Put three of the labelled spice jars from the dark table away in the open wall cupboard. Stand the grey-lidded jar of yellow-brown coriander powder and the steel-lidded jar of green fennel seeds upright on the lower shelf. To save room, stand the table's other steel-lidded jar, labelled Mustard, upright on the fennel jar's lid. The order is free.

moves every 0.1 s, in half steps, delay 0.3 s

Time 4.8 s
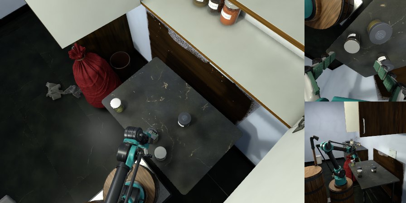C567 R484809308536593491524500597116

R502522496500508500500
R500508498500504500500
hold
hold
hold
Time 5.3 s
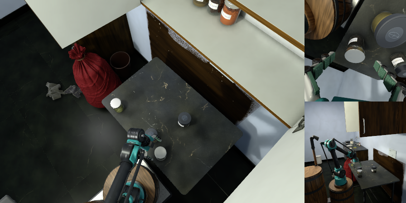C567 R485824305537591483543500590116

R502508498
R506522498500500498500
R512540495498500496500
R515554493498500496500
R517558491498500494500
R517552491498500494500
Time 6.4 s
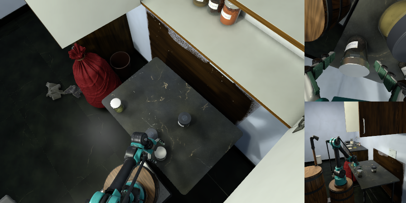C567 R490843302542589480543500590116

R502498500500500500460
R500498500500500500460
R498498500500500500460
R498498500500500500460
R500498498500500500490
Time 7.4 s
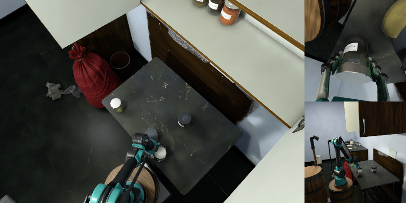C567 R492845302542588480543500590074

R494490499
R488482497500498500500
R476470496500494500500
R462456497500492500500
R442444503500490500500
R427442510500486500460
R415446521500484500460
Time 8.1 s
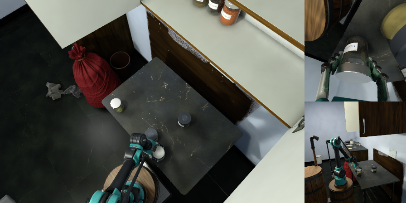C567 R486839302543588481540500592075

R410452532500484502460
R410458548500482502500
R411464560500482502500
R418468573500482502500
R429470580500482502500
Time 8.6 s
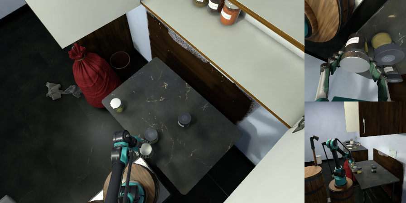C567 R464826309546588488526500597076

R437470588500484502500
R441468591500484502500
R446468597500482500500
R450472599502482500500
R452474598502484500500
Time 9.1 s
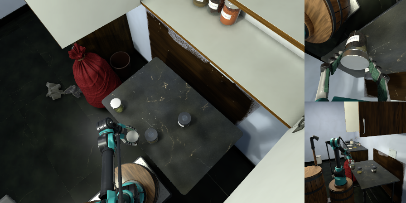C567 R445818331547588495510501599075

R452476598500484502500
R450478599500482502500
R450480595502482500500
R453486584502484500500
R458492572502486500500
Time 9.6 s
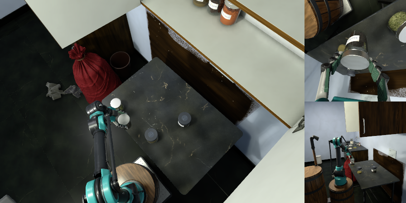C567 R431811357547588502494501600075

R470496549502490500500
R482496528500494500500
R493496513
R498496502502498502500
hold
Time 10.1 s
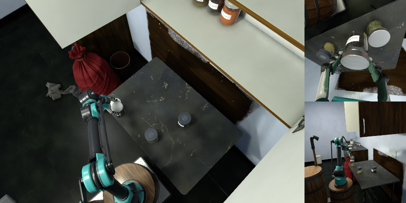C567 R421810374547588507484500599075

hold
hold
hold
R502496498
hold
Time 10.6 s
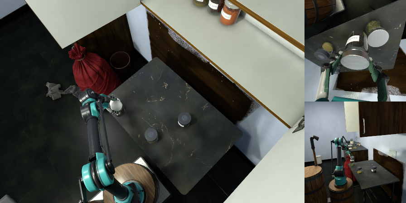C567 R421810375546588508483500598075

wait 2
R502486496
R503476494
R503462492500498500500
R502454496500496498500
R491458513502494498500
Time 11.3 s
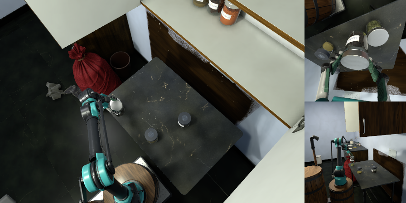C567 R421808375546588508483500598075

R477468534502492498500
R465484557500490498500
R458498572500490498500
R463512561502492500500
R473520540502494500500
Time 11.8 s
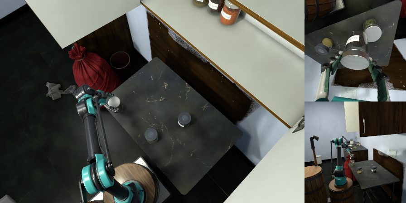C567 R417799381547588511477500597075

R487520517
R496518502
hold
hold
R500496498
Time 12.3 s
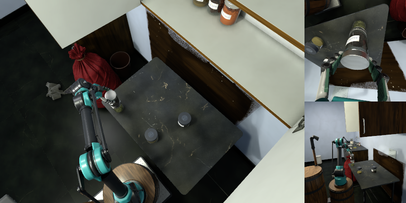C567 R411805391547587513472500596075

hold
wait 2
R500500496
R500504496500498500500
R500506498
R500506498500500500500
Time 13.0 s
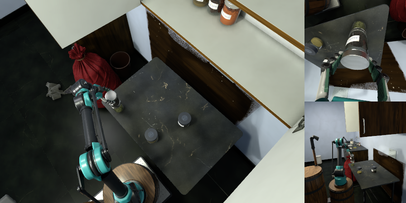C567 R411806391547587513472500596075

R500496498
hold
hold
hold
hold
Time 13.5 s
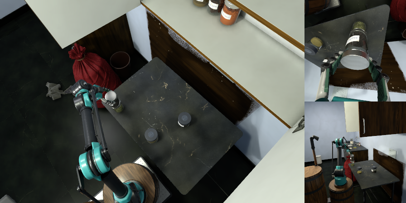C567 R411806391547587514472500596075

hold
R502498498500500500540
R502498498500500500540
R500498498500500500540
R500496498500500500539
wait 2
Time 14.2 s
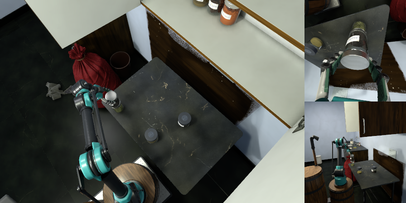C567 R411806391547587514472500596077

hold
hold
R500498498
R498502498502500498500
R496508496501498494500
R494518495503496488500
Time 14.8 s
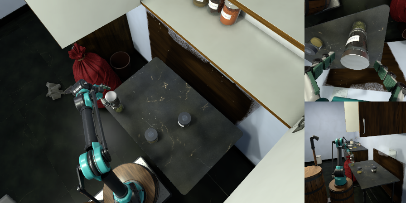C567 R411806391547587514472500596116

R492528495507494483500
R485542493508492477500
R483550491510492471500
R481556490511492467500
R483560487513490467500
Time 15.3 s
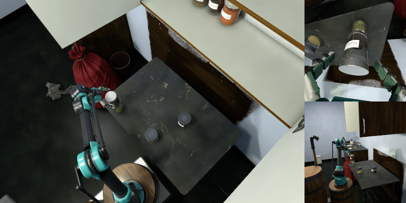C567 R409814391557580520468500595116

R483560489513490467500
R485556489511492469500
R485546489510492473500
R487536491510494479500
R491524493507496485500
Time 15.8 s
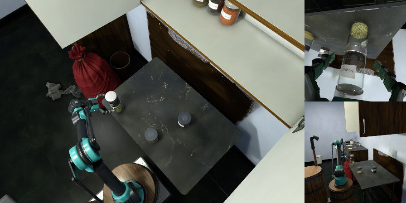C567 R404830388576556534459500591116

R496514496503498492500
hold
R500500498
hold
hold
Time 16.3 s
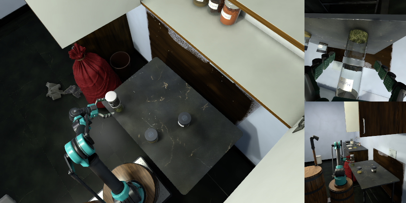C567 R402837387581544540455500590116

R508504501502500498500
R516512505502500496500
R527522512503500494500
R537528515503500494500
R537526515503500494500
R529518512503500494460
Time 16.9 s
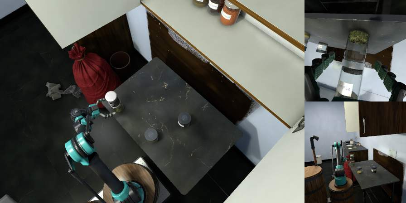C567 R405840389582541541456500590116

R521510508502500496460
R514504505502500498460
R506500501502500500460
R500498500500500500460
R500498498500500500460
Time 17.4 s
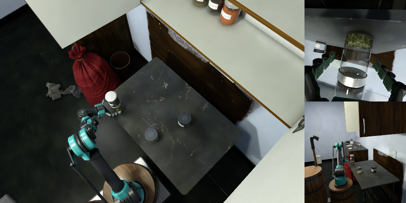C567 R413845392584536542455500590106

R500498498500500500460
R500498498500500500460
R500496498500500500490
R500496498500500500490
R500496498500500500490
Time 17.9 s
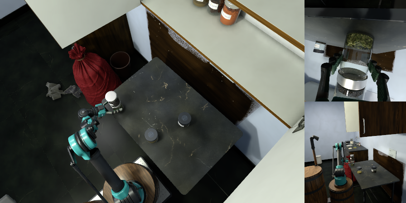C567 R413846392584536541456500590074

hold
hold
R504490496
R510482495
R519470492500498500500
R529456488
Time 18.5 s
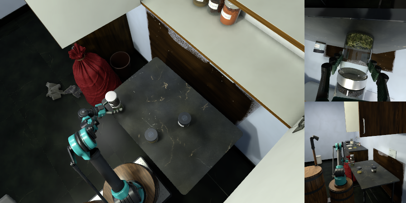C567 R413846392584536541456500590073

R539438483500496500500
R548426480
R556416477502496500500
R560410477502494498500
R564408477502494498500
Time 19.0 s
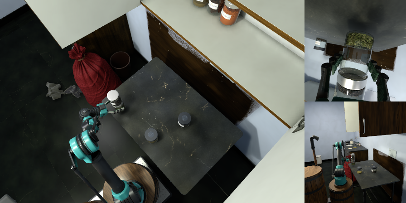C567 R419837390583536543454500589073

R564408477502496498500
R564408475502496498500
R562408475502494498500
R562408475502494498500
R564408477502496498500
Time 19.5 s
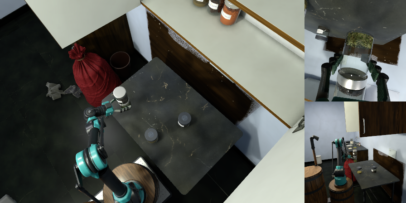C567 R436814385581537546450500587073

R564408477502496498500
R562408475502494498500
R562408475502494498500
R564408475502496498500
R564408477502496498500
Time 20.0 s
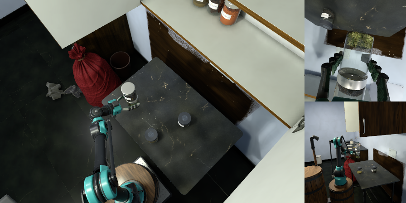C567 R453790379578537550446500584073

R562408477502494498500
R562410477502494498500
R562410475502496498500
R562408477502496498500
R562408477502496498500
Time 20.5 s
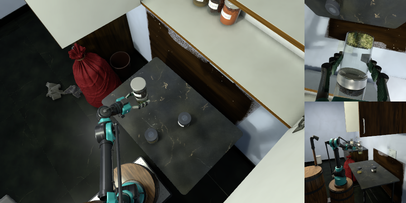C567 R471765373576537554442500581073

R562408477502496498500
R562408477502496498500
R562408477502496498500
R562408477502496498500
R562408479502496498500
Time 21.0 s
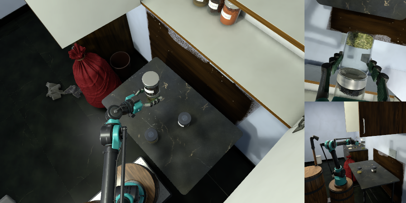C567 R490739366573537558438500578073

R562408479502496498500
R562410477500496498500
R562410477500496498500
R562408477502496498500
R562408477502496498500
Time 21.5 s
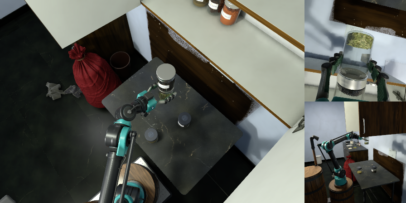C567 R506717361570537561434499575073

R562410479502496498500
R562410479502496498500
R562408477502496498500
R562410477502496498500
R558416477502496496500
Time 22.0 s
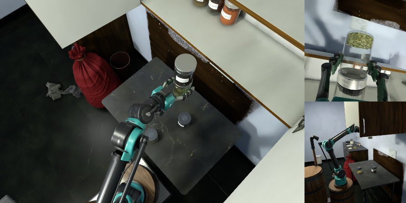C567 R525691354566537565430500572073

R552424480
R543438482502498498500
R533452487
R521466490
R511478493500500498500
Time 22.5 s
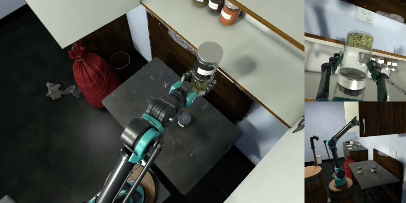C567 R541669349564536568427500569073

R504488498
hold
hold
hold
hold
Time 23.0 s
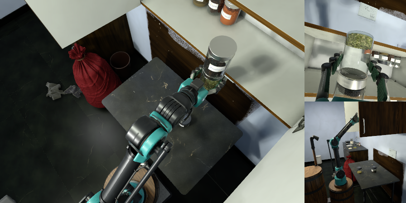C567 R546663348564536568427500568073

hold
R494496499
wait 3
R502496504
R509496509
R522496518
R532496525
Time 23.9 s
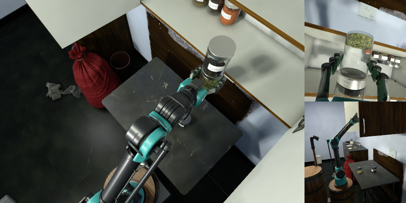C567 R546663348564536568427500568073

R545498536
R556500545500502500500
R569500554
R573500560502502500500
R569502556
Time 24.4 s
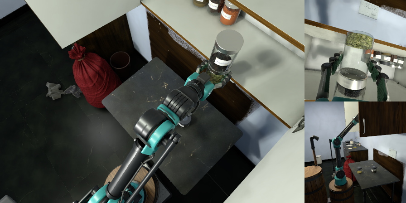C567 R555663355564536568427500568073

R559504551502502498500
R548504540
R535502531
R522500518
R511502511
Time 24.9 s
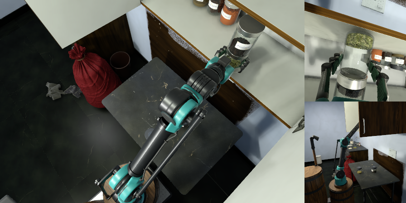C567 R573665371565536567428500570073

R502504504
R498506500
R496502496
hold
hold
